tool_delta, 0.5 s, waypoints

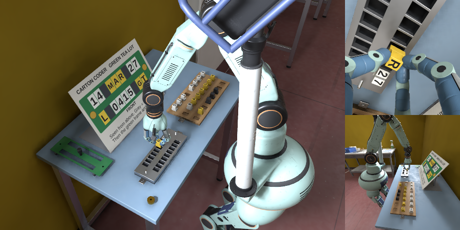R -66 990 847, 1 100 0, -86 1 51, 11, tips 0 -25 147, 6 4 146, -6 4 146. Base. Camera 1049, 0 71 71, 100 0 0

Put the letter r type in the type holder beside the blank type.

R501499503501502498489t500511496i490492494m509493494
